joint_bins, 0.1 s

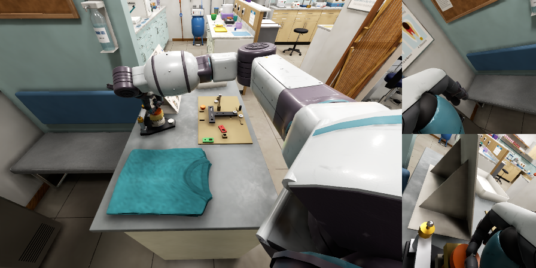R joints 106 50 -93 99 50 -105 118, 760 -365 106, 1 -7 -100, 32 -95 7, 0, tips 24 46 133, 28 66 135, 9 56 79. L joints 106 39 -45 106 61 -110 49, 721 175 466, 1 0 -100, -100 0 -1, 119, tips 22 14 152, 30 -130 154, 6 -130 154. Torso joints 487. Base. Head -47 45. Camera 166 -59 574, 48 -51 -71, -73 -68 0

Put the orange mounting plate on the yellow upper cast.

128 127 128 127 129 127 130 0 128 128 128 128 128 128 128 128 128 128 128 128 128 128 128 128 255 128 128 128 128 128 128 128 128 128 128 128 128 128 128 128
